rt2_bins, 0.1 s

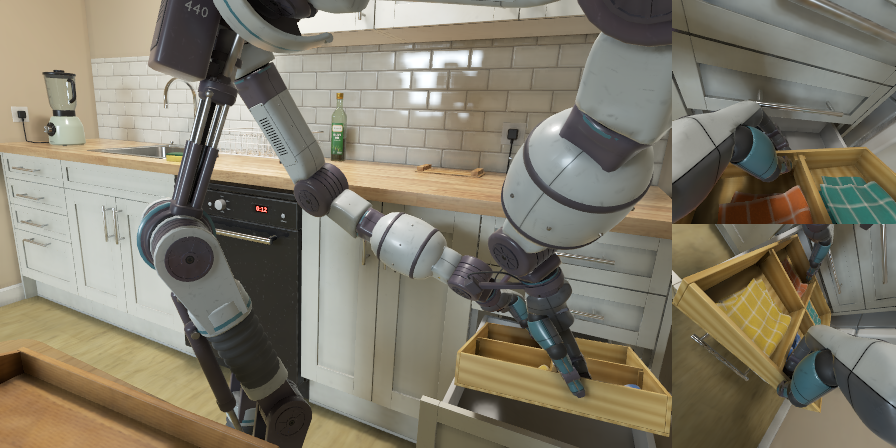R 410 -508 708, -5 -64 -77, 81 43 -41, 1, tips 19 48 152, 25 69 155, 6 70 154. L 684 -249 597, 35 -63 -70, -77 -62 16, 0, tips 22 -48 153, 30 -69 154, 6 -69 154. Base. Camera -232 -866 1128, 46 85 -25, 88 -47 3

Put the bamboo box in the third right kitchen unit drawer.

0 129 129 126 128 128 128 255 128 128 128 128 128 128 128 128 128 130 128 124 128 128 128 255 128 128 128 128 128 128 128 128 128 128 128 128
